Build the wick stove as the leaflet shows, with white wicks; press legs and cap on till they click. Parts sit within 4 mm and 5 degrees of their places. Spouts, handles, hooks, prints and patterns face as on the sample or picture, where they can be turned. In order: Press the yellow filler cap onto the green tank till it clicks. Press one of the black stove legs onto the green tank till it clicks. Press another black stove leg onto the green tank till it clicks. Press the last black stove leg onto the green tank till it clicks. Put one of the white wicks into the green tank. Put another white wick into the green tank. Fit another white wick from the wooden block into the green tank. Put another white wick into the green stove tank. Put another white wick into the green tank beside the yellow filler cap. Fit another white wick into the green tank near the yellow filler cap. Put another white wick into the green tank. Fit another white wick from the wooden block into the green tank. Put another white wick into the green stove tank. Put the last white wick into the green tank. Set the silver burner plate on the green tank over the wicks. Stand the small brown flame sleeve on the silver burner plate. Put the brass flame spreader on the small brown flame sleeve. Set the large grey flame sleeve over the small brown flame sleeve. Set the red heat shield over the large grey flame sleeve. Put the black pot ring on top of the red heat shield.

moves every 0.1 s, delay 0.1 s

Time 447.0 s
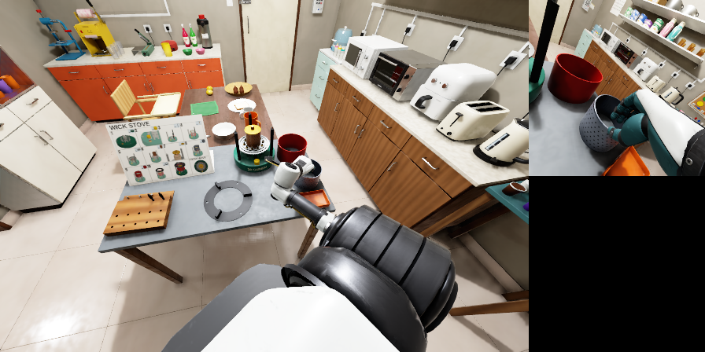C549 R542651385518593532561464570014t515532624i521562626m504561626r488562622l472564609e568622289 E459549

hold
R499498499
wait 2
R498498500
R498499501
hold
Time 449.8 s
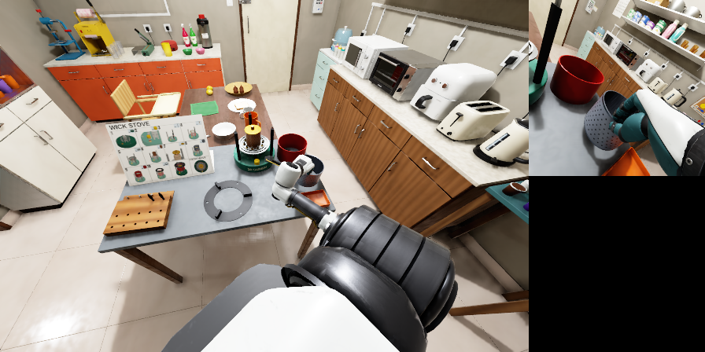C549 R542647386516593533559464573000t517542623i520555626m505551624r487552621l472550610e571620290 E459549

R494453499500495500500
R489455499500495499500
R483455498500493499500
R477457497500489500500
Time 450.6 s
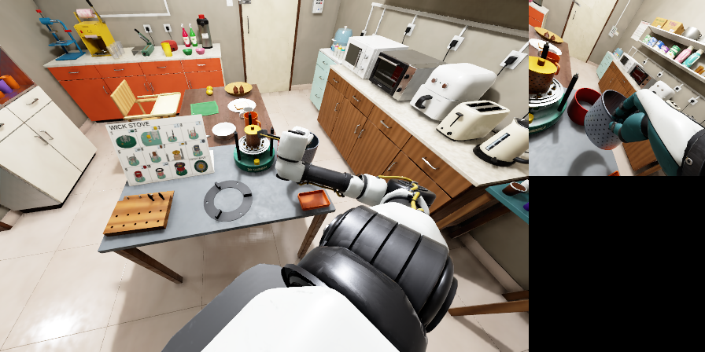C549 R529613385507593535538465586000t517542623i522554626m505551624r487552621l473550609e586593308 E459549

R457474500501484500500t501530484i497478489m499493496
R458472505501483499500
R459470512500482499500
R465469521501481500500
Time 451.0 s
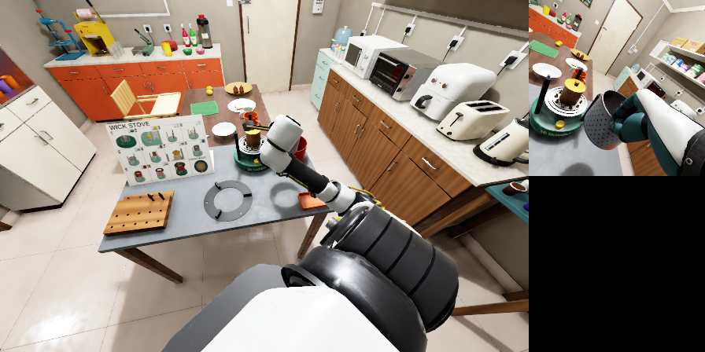C549 R513601385498593536516465592000t517542623i522554626m504551624r487552621l473550609e565612309 E459549

R471469528501481500500
R478469536501481500500
R482471540501481500500t500530484r501496498
R487474538501482500500
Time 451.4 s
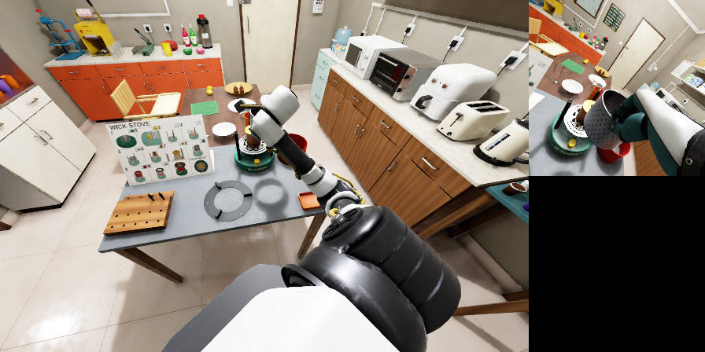C549 R500590396489593534491465593000t517542623i522554626m503551624r487552621l473550609e554608320 E459549

R491479534501482501500
R493486532501483501500
R494496529501485501500
R494513526501488500500
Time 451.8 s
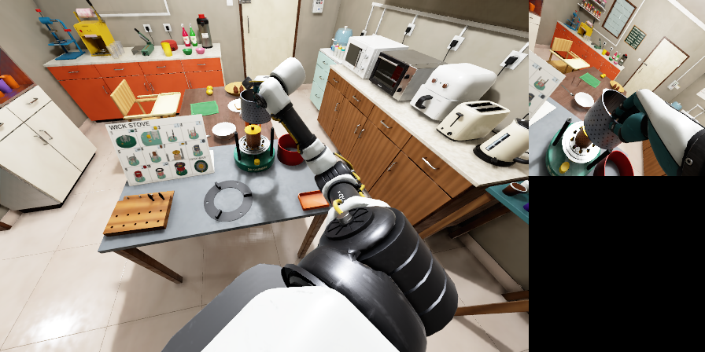C549 R496582411480593530468465588000t517542623i522554626m503551624r488552621l473550609e551598328 E459549

R495527521501492500500
R498530512500495500500t499529485
R500524503
R502512499501499500500
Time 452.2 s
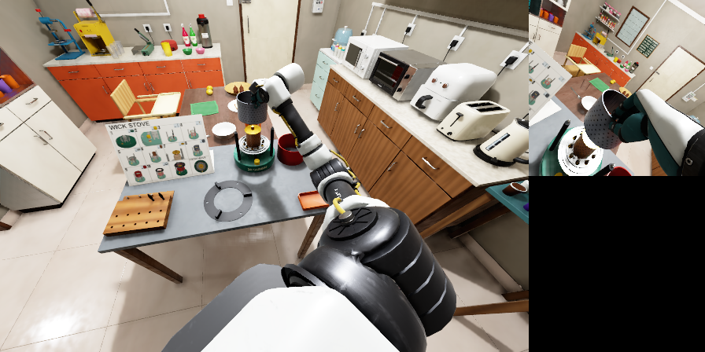C549 R493590420476593527456465583000t517541623i522554626m503551624r488553621l473550609e549598329 E459549

hold
hold
hold
hold
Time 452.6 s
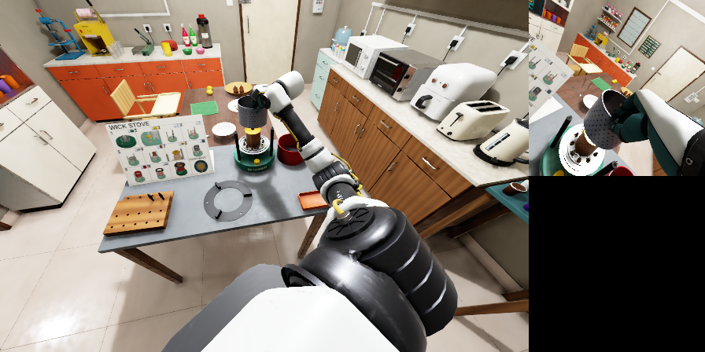C549 R494594421476593528455464582000t517541624i522554626m503551624r488553621l473550609e550599328 E459549

hold
hold
R500497497
hold
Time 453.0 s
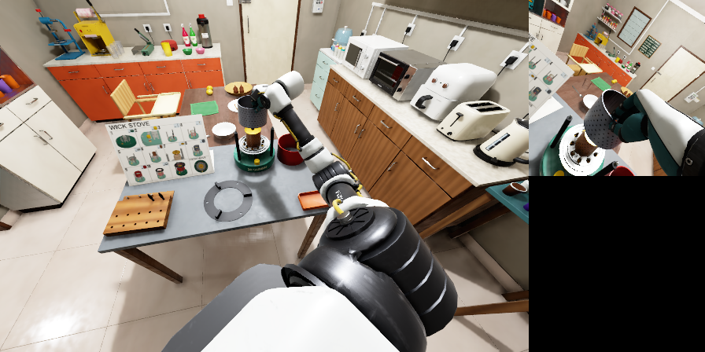C549 R494594421476593527455464582000t517541624i522554626m503551624r488553621l473550609e550599327 E459549

hold
hold
R498504497502500498500
R496513496504500497500
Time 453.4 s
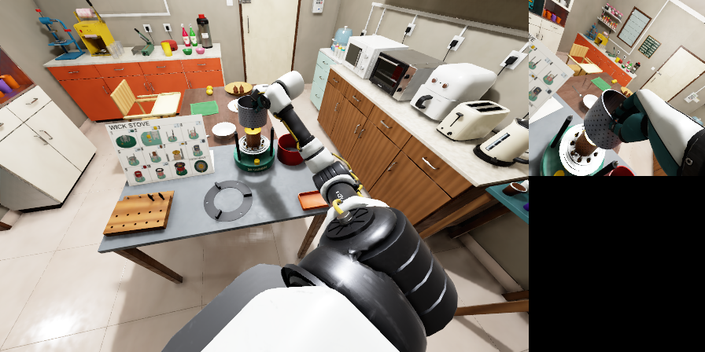C549 R494594420476593528455464582000t517541624i522554626m503551624r488553621l473550609e550599327 E459549

R496525496
R498532498502500499500
R500537498t498529485i497477489
R500538498
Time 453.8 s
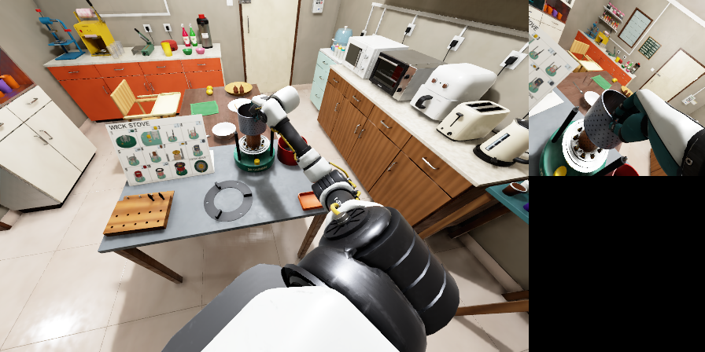C549 R493606420479593531454463581000t516541624i522554626m503551624r488553621l473550609e550604324 E459549

R500537498
R500534499
R500526499
R500518498
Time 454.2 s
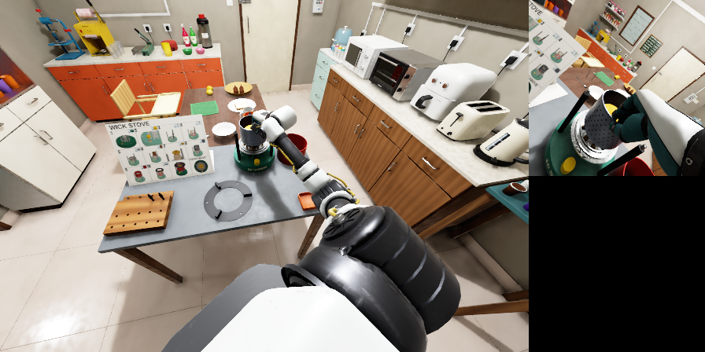C549 R493621420479593531454463581000t516541623i521554626m503551624r488552621l473550609e550610319 E459549

R500507498
R500501498
hold
hold
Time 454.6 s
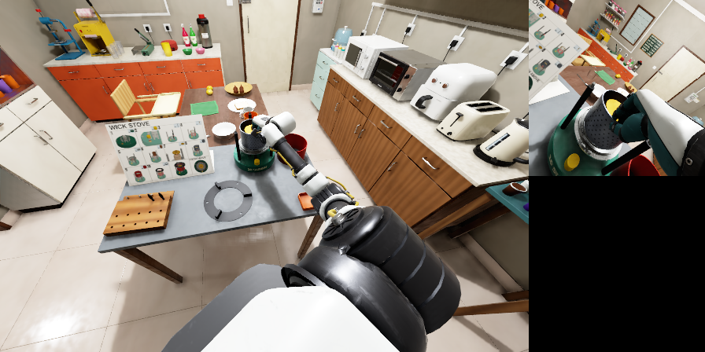C549 R493625420479593531454463581000t516541624i521554626m503551624r488552621l473550609e550612317 E459549

R499501498
R498505498
R498508498
R499506499
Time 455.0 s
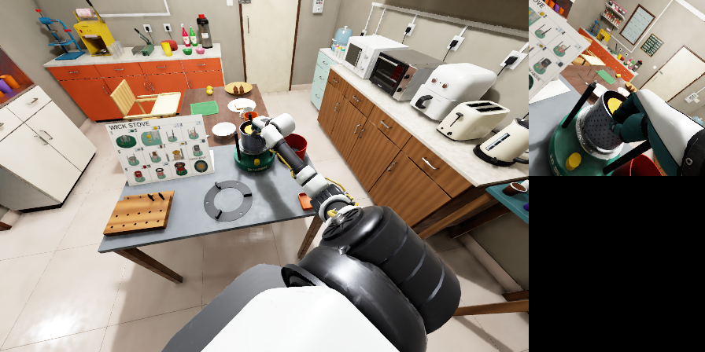C549 R492627420479593531454463581000t516541624i521554626m503551624r488552621l473550609e549612317 E459549

R500503499
hold
R500499498
hold
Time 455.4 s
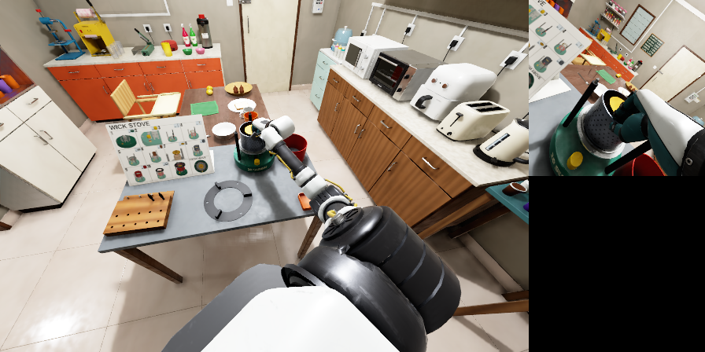C549 R492629420479593531454463581000t516541623i521554626m503551624r488552621l473550609e549613316 E459549

hold
Rt498515494i499488495m501496498r500498499
R500498499t500499500i500499500m500499500r500499500
Rt500498500i500502500m500502500r500502500l500502500
Rt500496500i500504500m499504500r500504500l500505500
Rt499494500i500507499m500509500r500507500l500511500
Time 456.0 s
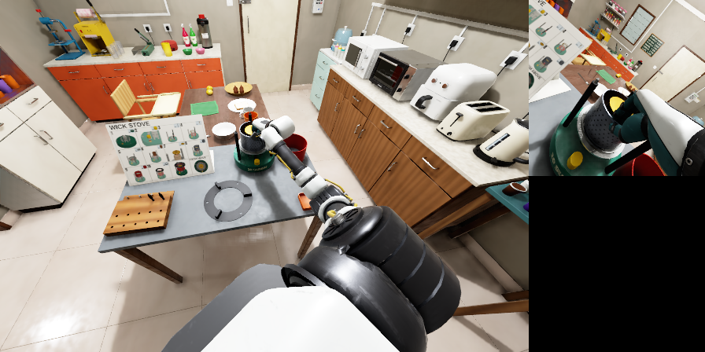C549 R492629420479593531454463581000t516539624i520556626m503552625r487553622l473550609e549613316 E459549

Rt499493500r500507500l499510501
R499497498t500497500i501503499r500504500l499508500
R499492498i501500500l500504500
R500482498m501500500
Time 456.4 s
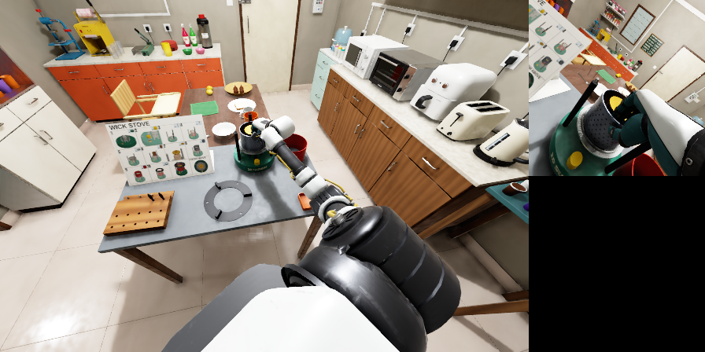C549 R492629420479593531454463581013t515533624i520562625m503560625r487561621l472561609e549613316 E459549

R506475496500501500500t500499500i500501500m501501500r500502500l500502500
R516474492500503500500i500501500l500502500
R528485487500507500500
R537500483501512501500
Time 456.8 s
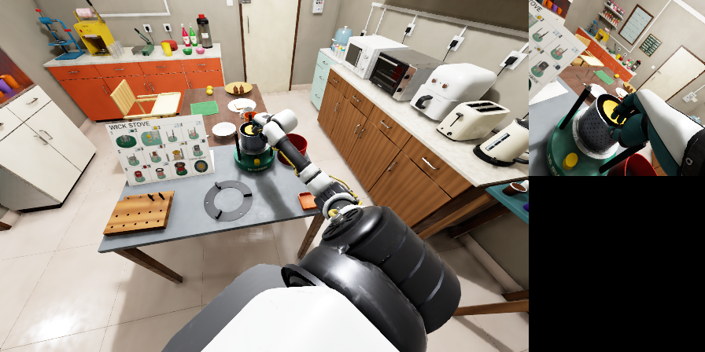C549 R495621418480593531456463582014t515533624i521562625m504561625r487562621l472564609e554610317 E459549

R543513484502515501500
R546518488503515501500
R546519497502514501500
R545519506502514501500
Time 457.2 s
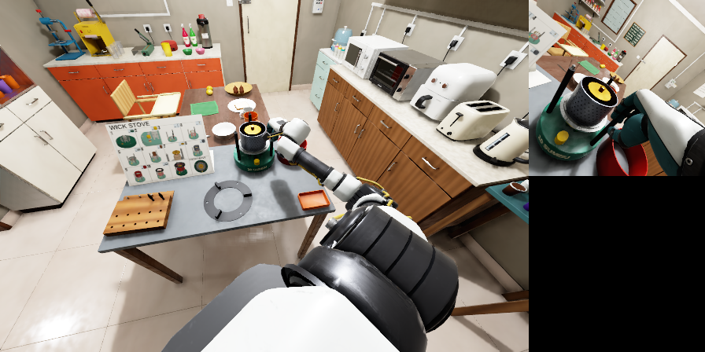C549 R512625413485592537472460587015t515532624i521562625m504561625r487563621l472564609e575603310 E459549

R542520514502515501500
R537520517502516501500
R530524516502514501500
R523530513501510500500
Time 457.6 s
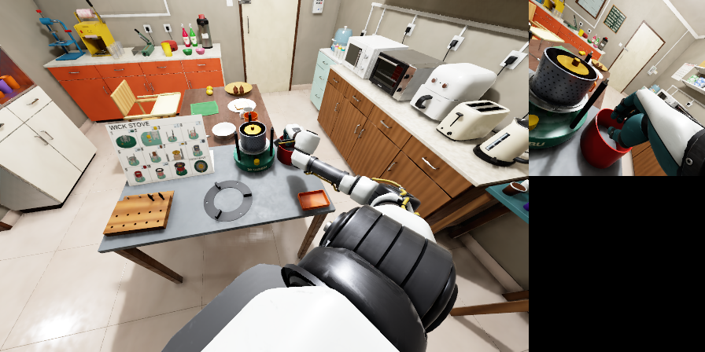C549 R530633418492590542492457590015t515532624i521562625m504561625r487563621l472564609e580600308 E459549

R515533509501506500500
R507529504
R502519500500502500500
R500507499
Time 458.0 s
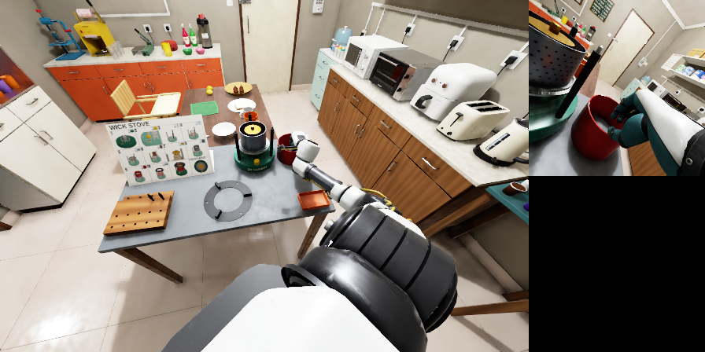C549 R538646422496590544501456590015t515532624i521562625m504561625r487563621l472564609e573609305 E459549

R499500499
hold
hold
R499506500501500499500
